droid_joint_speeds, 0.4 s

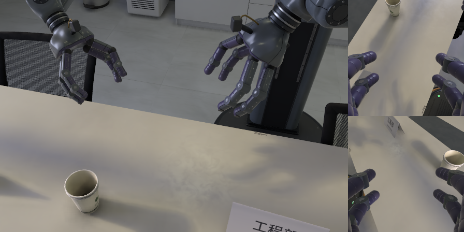R joints -1 110 -37 81 -2 66 158, 575 -548 198, 41 68 -61, 86 -52 0, 104, tips 22 -62 176, 22 61 176, -22 61 176, -22 -61 176. L joints 96 17 -86 82 -85 65 -90, 610 -222 282, 22 -49 -85, -91 -41 0, 103, tips 22 61 176, 22 -61 176, -22 -61 176, -22 61 176. Torso joints 553. Camera 1202 -184 773, -69 -18 -70, -25 97 0

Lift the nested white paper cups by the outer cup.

[0.44, -0.46, -0.53, 0.23, 0.81, -0.86, -0.45, 0.31, 0.000, 0.000, 0.000, 0.000, 0.000, 0.000, 0.000, 0.000, 0.000, 0.000, 0.000, 0.000, -0.31, -0.16, 0.12, -0.31, 0.17, -0.22, -0.80, 0.32, 0.000, 0.000, 0.000, 0.000, 0.000, 0.000, 0.000, 0.000, 0.000, 0.000, 0.000, 0.000, 0.000]
